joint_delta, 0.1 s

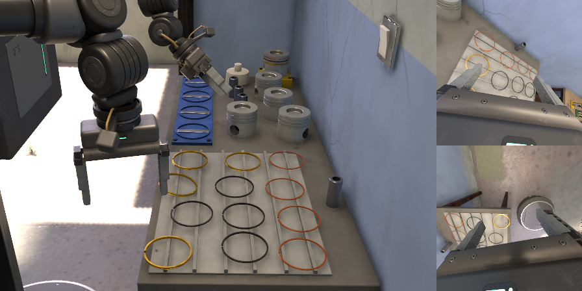R joints 150 51 -137 120 -77 30 -138, 418 -402 272, 0 0 -100, -97 -26 0, 110. L joints 112 26 -102 126 -69 -33 26, 571 110 243, 71 -23 -66, 12 -89 44, 110. Torso joints 692. Base. Camera 569 -1038 700, -1 88 -47, 100 2 2

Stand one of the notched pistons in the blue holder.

R499501500502501499502500 L546464431523487493469500 T501 B500500500
